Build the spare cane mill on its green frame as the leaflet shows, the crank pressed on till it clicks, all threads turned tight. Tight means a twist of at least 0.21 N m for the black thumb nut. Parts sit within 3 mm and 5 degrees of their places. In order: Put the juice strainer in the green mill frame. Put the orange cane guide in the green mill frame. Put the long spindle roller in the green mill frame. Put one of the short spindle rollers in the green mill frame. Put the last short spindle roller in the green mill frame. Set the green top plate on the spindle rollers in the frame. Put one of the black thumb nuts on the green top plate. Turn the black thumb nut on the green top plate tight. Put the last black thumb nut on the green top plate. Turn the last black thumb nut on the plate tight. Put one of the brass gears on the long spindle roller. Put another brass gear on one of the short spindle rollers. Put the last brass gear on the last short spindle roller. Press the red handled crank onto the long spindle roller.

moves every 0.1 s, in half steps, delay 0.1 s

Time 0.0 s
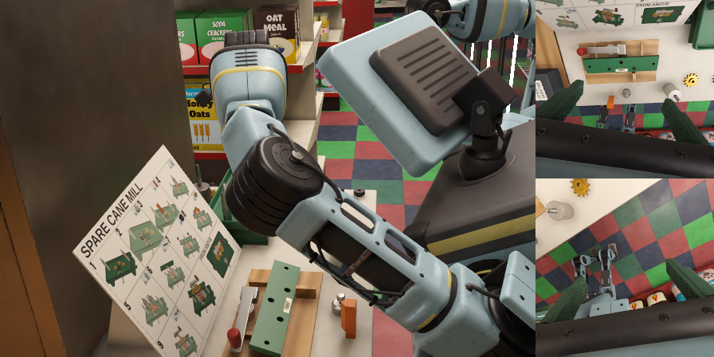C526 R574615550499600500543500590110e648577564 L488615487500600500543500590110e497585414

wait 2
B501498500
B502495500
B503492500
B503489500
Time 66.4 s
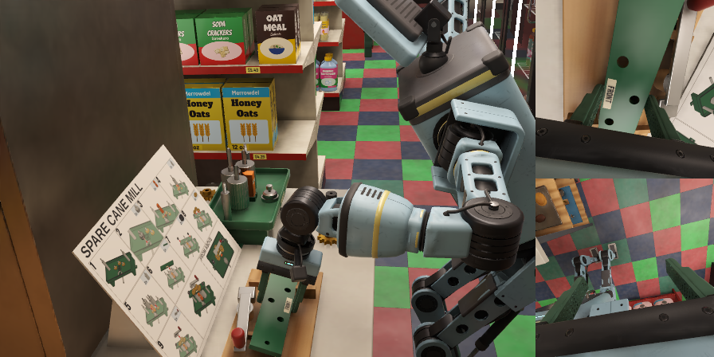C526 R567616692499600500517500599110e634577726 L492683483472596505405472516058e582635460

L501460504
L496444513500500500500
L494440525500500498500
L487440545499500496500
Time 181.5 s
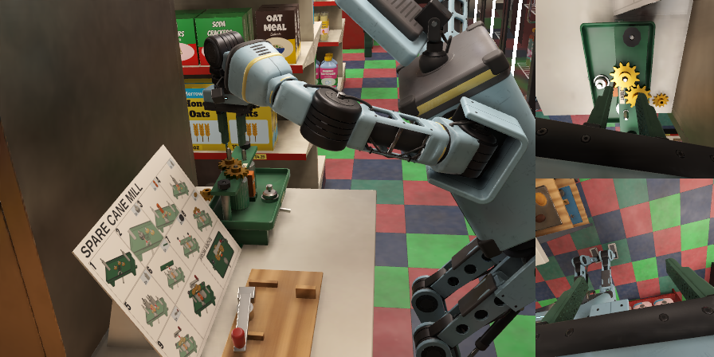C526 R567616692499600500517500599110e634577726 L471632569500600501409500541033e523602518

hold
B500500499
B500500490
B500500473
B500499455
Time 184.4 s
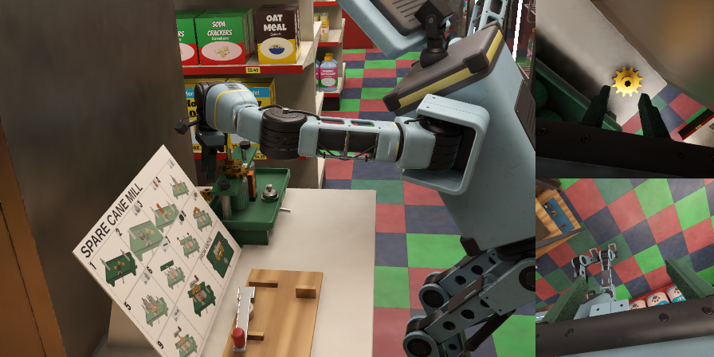C526 R592615705499600500542500591110e666577720 L447672609485599495464499593041e500621549

hold
hold
L498514500500502500500
L494528501
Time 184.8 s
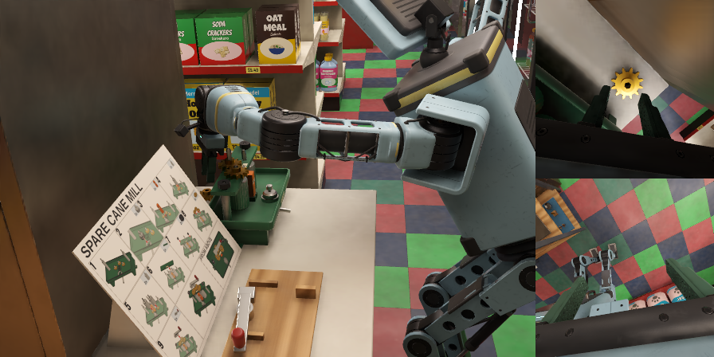C526 R592615705499600500542500591110e666577720 L447673609485599495464499593041e500622549

L492540499500504498500e499512504
L494542501
L494536499500502500500
L496526499
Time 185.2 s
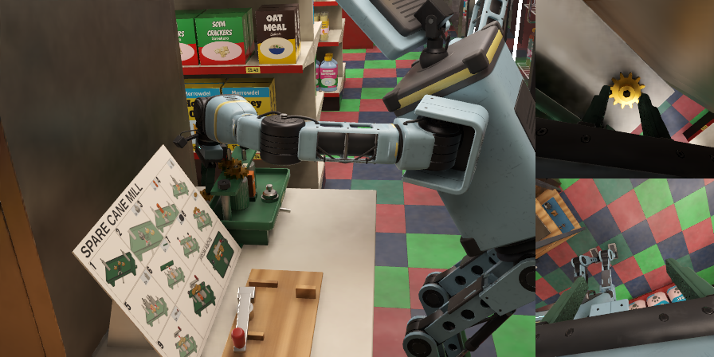C526 R592616705499600500542500591110e666577720 L446681609486599495466500594041e499624549

L498514498
hold
hold
L500500500500500500460
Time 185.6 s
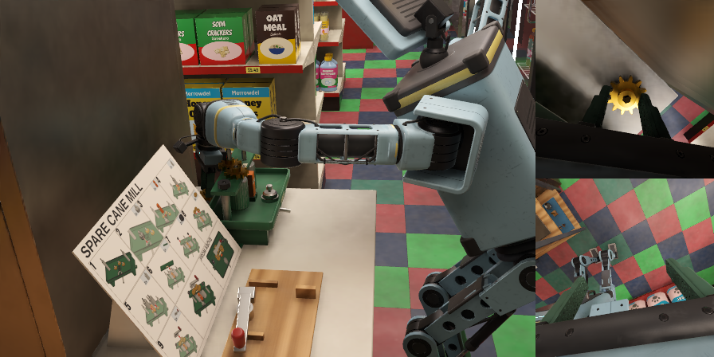C526 R592615705499600500542500591110e666577720 L445684609485599495467500594041e499626549

hold
hold
L500502500
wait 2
L504482499
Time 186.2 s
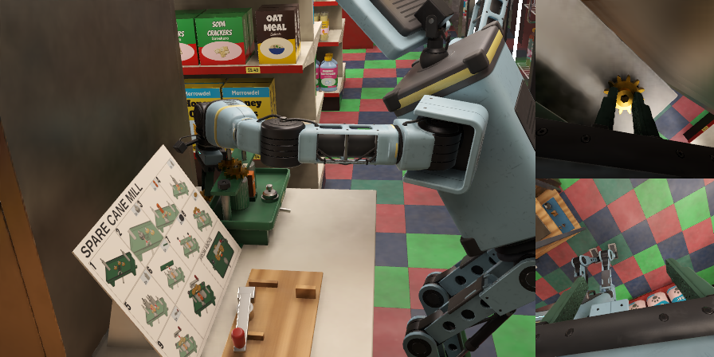C526 R592615705499600500542500591110e666577720 L445684609485599495467499594022e499626549

L508460499
L512436496502504500500
L517424491500506500500
L520410489500508500500
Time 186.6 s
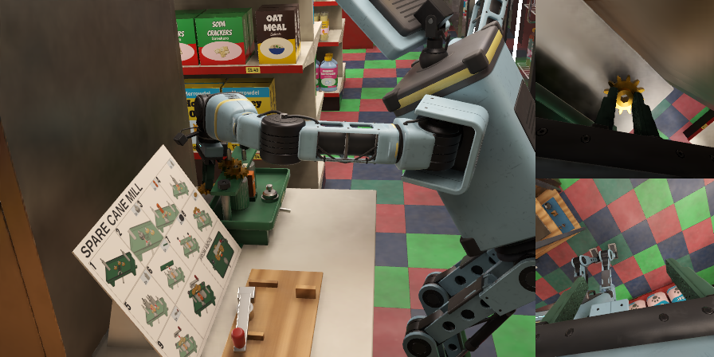C526 R592616705499600500542500591110e666577720 L447676608485599496468499595022e500623548

L524398486500510500500
L527394481500512500500
L531396481500512500500
L542408473500512500500e517456467
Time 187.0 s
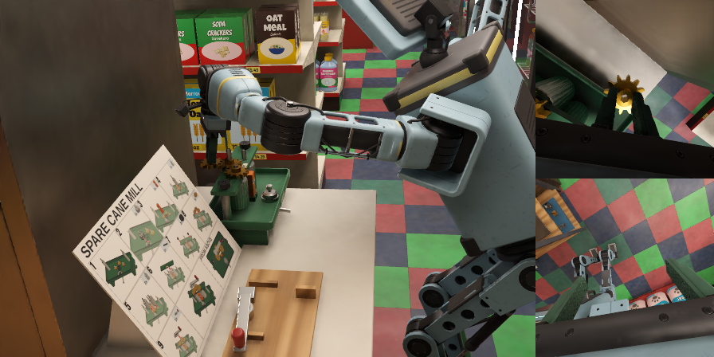C526 R592616705499600500542500591110e666577720 L452656605485599497475499597022e502614543

L557428464500512498500e520466450
L571458454500514498500e521484432
L577486451500514500500e522500423
L564500459500510500500e518506438
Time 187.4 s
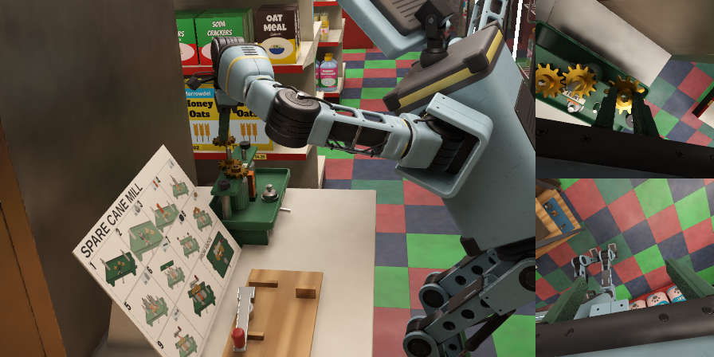C526 R592615705499600500542500591110e666577720 L464640597484599499485499599022e506607532

L544500472500506498500e514502461
L522500488500504498500e507502481
L508502497
hold
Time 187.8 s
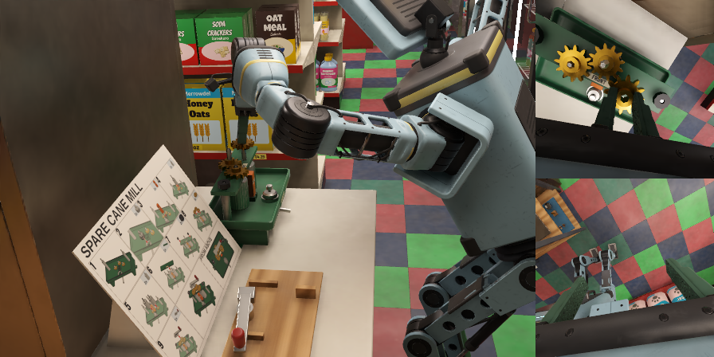C526 R592615705499600500542500591110e666577720 L474640591484599500491499600022e509608522

hold
L502508500498498500500
L502514502498496500500
L502520502
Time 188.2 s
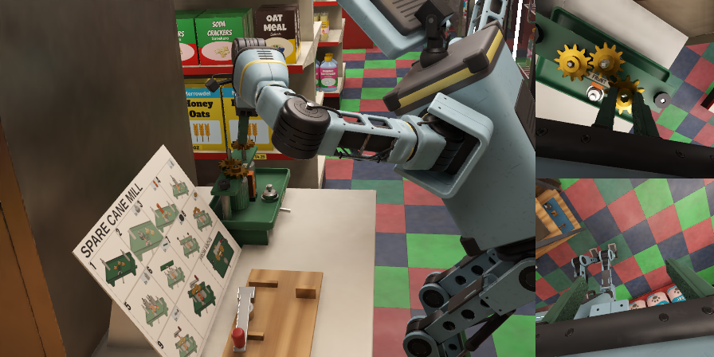C526 R592615705499600500542500591110e666577720 L474641591484599499490500599022e509608522

L500522502
L500522500
L500522500
L502522500
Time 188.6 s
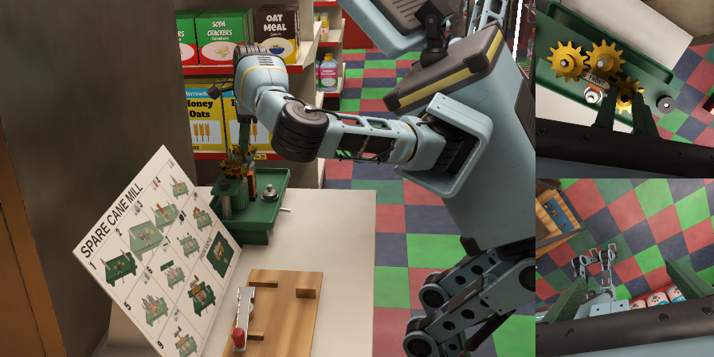C526 R592616705499600500542500591110e666577720 L474645591484599498489500599022e508610522

L502520500
L500510500
hold
L502502500
